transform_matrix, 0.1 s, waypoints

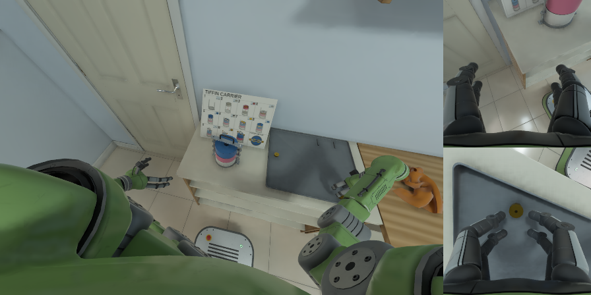R 460 -524 43, -1 0 -100, -36 93 0, 37, tips 19 -26 147, 18 27 147, -18 26 146, -18 -27 146. L 329 374 134, 69 -24 -68, -44 -89 -13, 126, tips 18 74 147, 18 -74 147, -18 -74 147, -18 74 147. Base. Camera 102 14 776, 55 12 -83, 21 -98 0
right matrix: -0.932 -0.361 -0.008 0.460 -0.361 0.932 0.002 -0.524 0.007 0.005 -1.000 0.043; gripper: 0.037; thumb: 0.019 -0.026 0.147; index: 0.018 0.027 0.147; middle: -0.018 0.026 0.146; ring: -0.018 -0.027 0.146
left matrix: 0.576 -0.440 0.688 0.329 -0.388 -0.889 -0.244 0.374 0.719 -0.127 -0.683 0.134; gripper: 0.126; thumb: 0.018 0.074 0.147; index: 0.018 -0.074 0.147; middle: -0.018 -0.074 0.147; ring: -0.018 0.074 0.147
base: 0.000 0.000 0.000

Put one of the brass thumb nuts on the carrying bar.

right matrix: -0.930 -0.368 0.005 0.460 -0.368 0.930 -0.005 -0.524 -0.003 -0.006 -1.000 0.025; thumb: 0.019 -0.027 0.147
left matrix: 0.576 -0.440 0.689 0.329 -0.387 -0.889 -0.244 0.375 0.720 -0.126 -0.682 0.133
